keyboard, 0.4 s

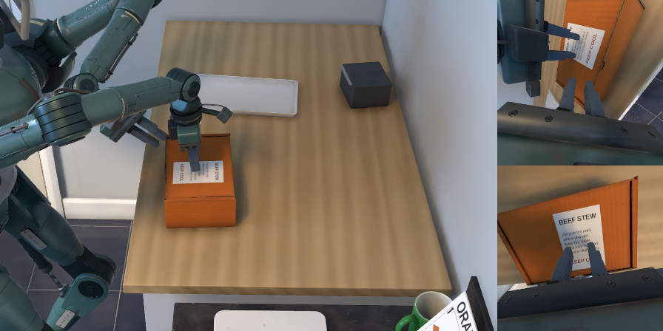R -92 1074 1312, 11 99 1, 8 0 -100, 26. L -179 1043 1353, 75 66 4, -65 75 -6, 16. Base. Camera 1187, 2 64 77, 100 -3 0

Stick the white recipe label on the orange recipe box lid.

R> d1 f1 L> d5 r37 w81 k1 j12
